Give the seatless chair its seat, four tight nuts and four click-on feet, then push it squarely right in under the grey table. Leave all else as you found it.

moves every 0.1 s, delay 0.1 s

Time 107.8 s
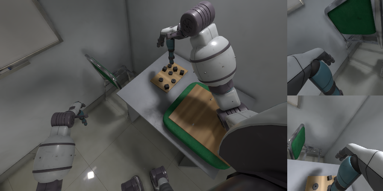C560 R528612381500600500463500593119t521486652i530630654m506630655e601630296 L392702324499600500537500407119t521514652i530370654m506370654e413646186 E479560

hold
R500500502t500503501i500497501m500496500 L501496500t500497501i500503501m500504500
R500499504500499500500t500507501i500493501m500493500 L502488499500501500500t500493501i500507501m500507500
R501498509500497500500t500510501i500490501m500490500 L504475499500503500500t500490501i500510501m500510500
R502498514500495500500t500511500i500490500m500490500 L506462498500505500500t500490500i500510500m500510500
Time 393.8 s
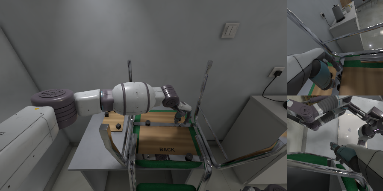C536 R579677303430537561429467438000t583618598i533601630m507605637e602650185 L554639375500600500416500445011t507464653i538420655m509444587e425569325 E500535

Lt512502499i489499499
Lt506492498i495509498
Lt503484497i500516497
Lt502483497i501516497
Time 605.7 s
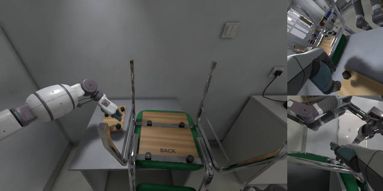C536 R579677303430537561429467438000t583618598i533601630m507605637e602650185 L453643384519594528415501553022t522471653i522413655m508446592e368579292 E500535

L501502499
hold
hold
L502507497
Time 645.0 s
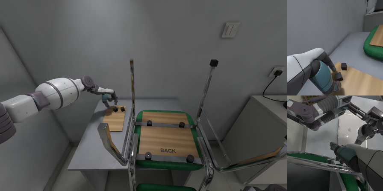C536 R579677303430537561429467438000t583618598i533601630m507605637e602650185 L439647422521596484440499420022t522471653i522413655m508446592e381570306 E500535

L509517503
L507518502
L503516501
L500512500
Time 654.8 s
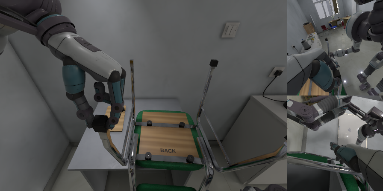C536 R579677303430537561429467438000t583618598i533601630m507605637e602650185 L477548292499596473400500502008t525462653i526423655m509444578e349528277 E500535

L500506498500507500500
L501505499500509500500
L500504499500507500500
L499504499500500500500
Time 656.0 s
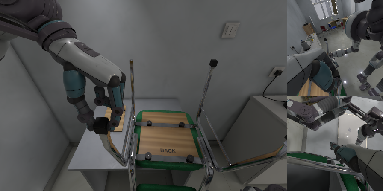C536 R579677303430537561429467438000t583618598i533601630m507605637e602650185 L477550292499597474400501505008t525462653i524424654m509444578e349530278 E500535

L500508499i507536484
L499507499
L499506498
L500506499
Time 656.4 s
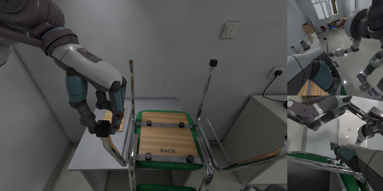C536 R579677302430537561429467438000t583618598i533601630m507605637e602650185 L477553292499596474400501505008t524462653i524424654m509444578e349531277 E500535

L500508499
L500510500
L499512500500500501500t501464485i507536483
hold
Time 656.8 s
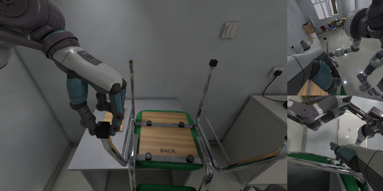C536 R579677303430537561429467438000t583618598i533601630m507605637e602650185 L477553292500597474400501505008t525462653i524424654m509444578e349532278 E500535

L500511501
hold
hold
hold
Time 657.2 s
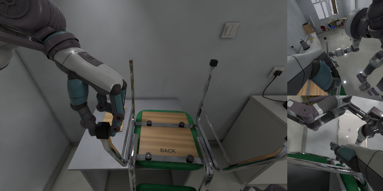C536 R579677303430537561429467438000t583618598i533601630m507605637e602650186 L477554292499596473400501505008t525462653i524424654m509444578e349532278 E500535

L500505500
L500501499500500501500
L500501499e500495499
hold
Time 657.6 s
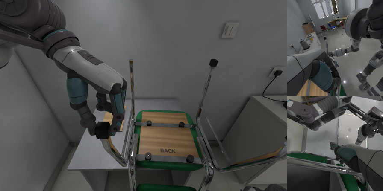C536 R579677302430537561429467438000t583618598i533601630m507605637e602649185 L477553291499596473400500505008t524462653i524424654m509444578e349532278 E500535

hold
hold
hold
L500500500500500500500
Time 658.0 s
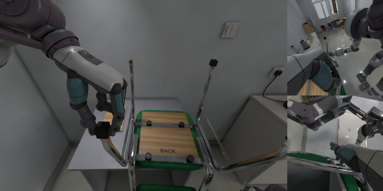C536 R579677303430537561429467438000t583618598i533601630m507605637e602650185 L477553291499596473400500505008t524462653i524424654m509444578e349531278 E500535

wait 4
L500500500500500500500
hold
L500500499
hold
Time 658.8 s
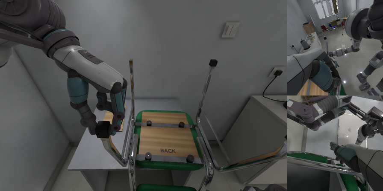C536 R579677303430537561429467438000t583618598i533601630m507605637e602650185 L477553292499596473400500504008t524462653i524424654m509444578e349531277 E500535

L500500500500500500500t503463484
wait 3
Lt502473491i505526490
Lt500492498i501508498
Lt499500500i499500500
Lt499501500i498500500
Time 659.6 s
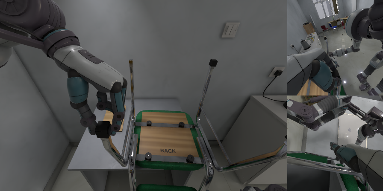C536 R579677303430537561429467438000t583618598i533601630m507605637e602650185 L477553292499596473400501504009t525463653i525424654m509444578e349531277 E500535

Li500499500
Lt500500499
Lt500502499i500497499
Lt499505500i499495500m500500502
Li499494500m500501507
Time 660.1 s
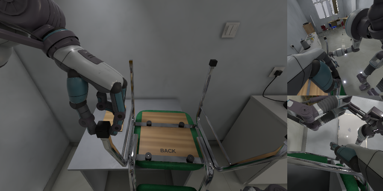C536 R579677303430537561429467438000t583618598i533601630m507605637e602650185 L477553292499596473400500504013t524466653i524421654m509444578e349531278 E500535

Lt498502501i499497501
L500499500t498502500i499497500m500500506
L499494500501501501500t499502500i500497500m500501508
L498488503502500501500i500498500
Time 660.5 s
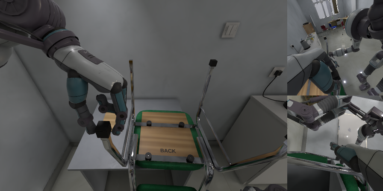C536 R579677303430537561429467438000t583618598i533601630m507605637e602650185 L477553292499596473400500504019t522470653i523415655m509445585e349531278 E500535

L497481512503497501500
L495477524506494501500m500500502
L492478537509490501500e499487496
L491483546511488501500e498488495
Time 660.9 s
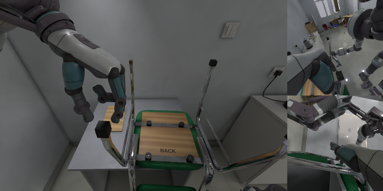C536 R579677303430537561429467438000t583618598i533601630m507605637e602650185 L476547295499597476400499502021t522471653i523413655m509446592e350528278 E500535

L490488550512487501500e498490495
L490493550512488501500
L491502548510489501500
L491514546507491501500
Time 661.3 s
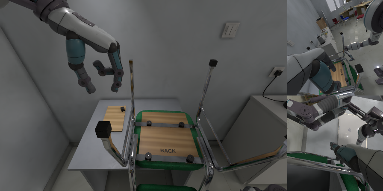C536 R579677303430537561429467438000t583618598i533601630m507605637e602650185 L472540317500600493402499483022t522471653i523413655m509446593e349524277 E500535

L491527544504493501500e499510502
L492536542503495500500e500512503
L492540540502496500500e501516504
L492541540501496500500e503517507
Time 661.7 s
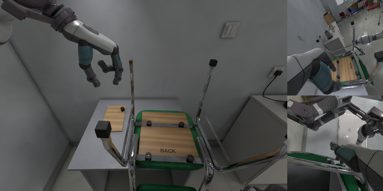C536 R579677303430537561429467438000t583618598i533601630m507605637e602650185 L468549336500600499404499472022t522471653i523413655m509446593e350527278 E500535

L492542540501496500500e504517508
L493541540501496500500e505516509
L492541539501497501500e506517510
L492540540501496500500e507515510
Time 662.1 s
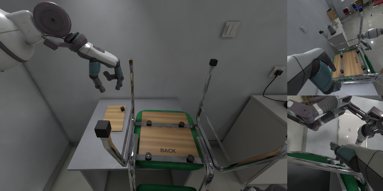C536 R579676302430537561429467438000t583618598i533601630m507605637e602649185 L465565352500600499406499467022t522471653i523413655m509446593e351534281 E500535

L492542540501496500500e508516511
L493542540501496500500e509515512
L493542539501496500500e511516513
L493540540501497500500e511515512
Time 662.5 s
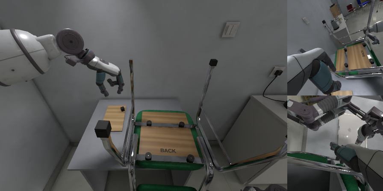C536 R579676302430537561429467438000t583618598i533601630m507605637e602650185 L461580367500600499407499463022t522471653i523413655m509446593e355540286 E500535

L493542540501497500500
L494543540
L495542540501498501500
L495541540501498501500e520517518
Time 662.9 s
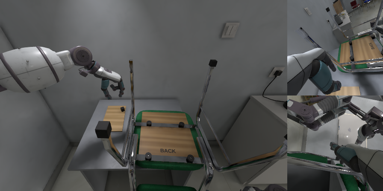C536 R579677303430537561429467438000t583618598i533601630m507605637e602650185 L458599385500600499409499458022t522471653i523413655m509446593e361548293 E500535

L495541539501498500500e521517518
L495541539501498500500e523518518
L495542540501498500500e526520519
L496542540501498500500e529521520
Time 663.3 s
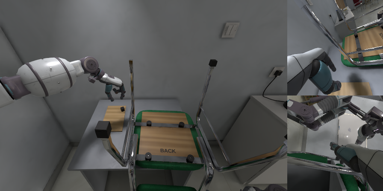C536 R579677303430537561429467438000t583618598i533601630m507605637e602650185 L455615402500600499410499456022t522471653i523413655m509446593e370555301 E500535

L496542540e532521519
L496542538501498501500
L497541531
L498541522
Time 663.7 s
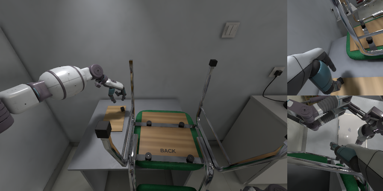C536 R579677303430537561429467438000t583618598i533601630m507605637e602650185 L453632418500600498411499454022t522471653i523413655m509446593e383564309 E500535

L498532513
L499521506
L500511501
hold
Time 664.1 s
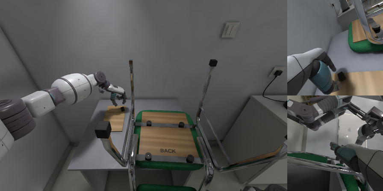C536 R579677303430537561429467438000t583618598i533601630m507605637e602650185 L452645424499600499412499453022t522471653i523413655m509446593e392571312 E500535

hold
L501501500
L504506500501499499500
L508511499e501503500
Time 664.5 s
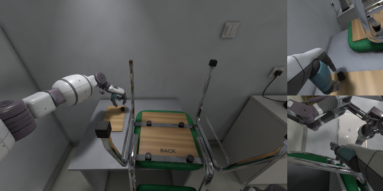C536 R579677303430537561429467438000t583618598i533601630m507605637e602650185 L452646425499600499412499453022t522471653i523413655m509446593e392572313 E500535

L509516498
L508516499
L505517499
L502514500
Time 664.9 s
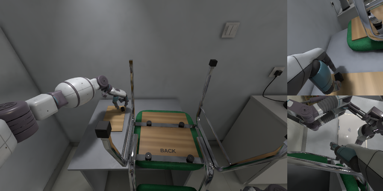C536 R579677303430537561429467438000t583618598i533601630m507605637e602650185 L455651424500600500412500452022t522471653i523413655m509446593e394574313 E500535

L499511500
L499507500
L500504500
hold
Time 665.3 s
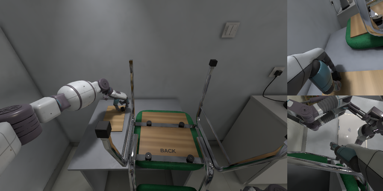C536 R579677303430537561429467438000t583618598i533601630m507605637e602650185 L456656424500600500412500452022t522471653i523413655m509446593e395577312 E500535

hold
Lt500499500i500502500
Lt499495500i500505500
Lt500492500i501508500
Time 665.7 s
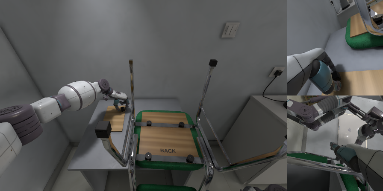C536 R579677303430537561429467438000t583618598i533601630m507605637e602650185 L456657424500600500412500452021t522471653i523414655m509446593e395577313 E500535

Lt500490500i501510500
Lt500495500i500505500
Lt500501500i500501500
Lt501491498i502511497m500500499
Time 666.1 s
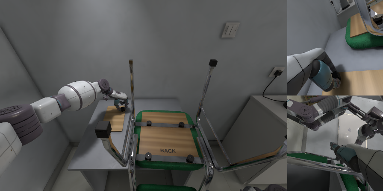C536 R579677303430537561429467438000t583618598i533601630m507605637e602650185 L456657424500600500412500452010t521464653i523421655m509446593e395577313 E500535

Lt502480494i504521493m500500496
Lt503472490i505528489
Li504526489m500500496
Lt504472490i504528489m500500496
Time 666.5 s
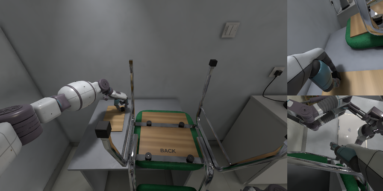C536 R579677303430537561429467438000t583618598i533601630m507605637e602650185 L456657424500600500412500452007t521462653i525423655m509446589e395577313 E500535

Lm500500496
Lm500500496
L500499500
L500493500m500500496
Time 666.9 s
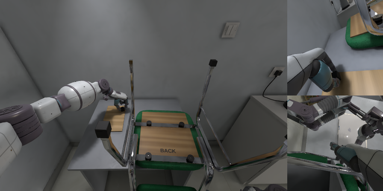C536 R579677303430537561429467438000t583618598i533601630m507605637e602650185 L456657424500600500412500452007t521462653i524423655m509446584e395577313 E500535

L500484499
L500470496e486482498
L500459492m500499498e479477495
L500451486e474474492
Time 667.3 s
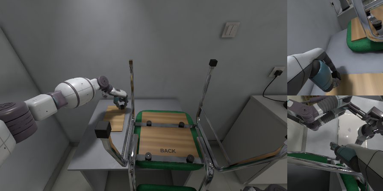C536 R579677302430537561429467438000t583618598i533601630m507605637e602650185 L456651423500600500412500452007t521462653i524423655m509446581e392574312 E500535

L499451480e472475489
L499449478500501499500e472474488
L500450477e474475488
L500451476499501500500e477477488
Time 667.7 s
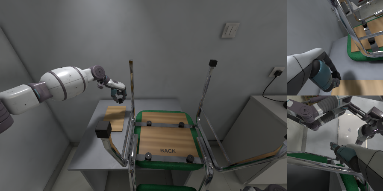C536 R579677303430537561429467438000t583618598i533601630m507605637e602650185 L456628415500600501412501453008t521462653i524423655m509445579e381563308 E500535

L500450476499501500500e480476489
L501449477499502499500e482476489
L501449478e485476491
L501450482499503500500
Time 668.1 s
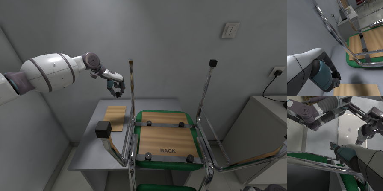C536 R579677303430537561429467438000t583618598i533601630m507605637e602649185 L456607406500600501411501454008t521462653i524423655m509445579e372552303 E500535

L503448488499505500500
L505449498499508500500t506472490m500499499
L507448507499511500500e517479513
L508448512499512500500e524477518
